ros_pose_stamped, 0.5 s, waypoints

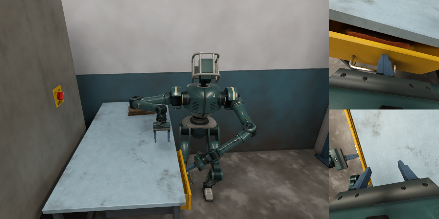R 422 -303 943, 23 3 -97, 11 -99 0, 75. L 460 -132 741, 9 -84 -53, -99 -12 1, 0. Base. Camera 1581 -216 1686, -91 -5 -41, -5 100 -1
right_pose: {position: {x: 0.4218, y: -0.3027, z: 0.9433}, orientation: {x: -0.991, y: -0.056, z: -0.118, w: 0.008}}
right_gripper: {position: 0.0754}
left_pose: {position: {x: 0.4604, y: -0.1317, z: 0.7407}, orientation: {x: 0.655, y: -0.579, z: 0.360, w: 0.326}}
left_gripper: {position: 0.0000}
base: {forward: 0.0000, left: 0.0000, turn_left: 0.000}

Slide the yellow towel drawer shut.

right_pose: {position: {x: 0.4216, y: -0.3031, z: 0.9432}, orientation: {x: -0.991, y: -0.056, z: -0.118, w: 0.008}}
left_pose: {position: {x: 0.4546, y: -0.1481, z: 0.7424}, orientation: {x: 0.650, y: -0.582, z: 0.356, w: 0.334}}
base: {forward: 0.0000, left: 0.0001, turn_left: 0.000}
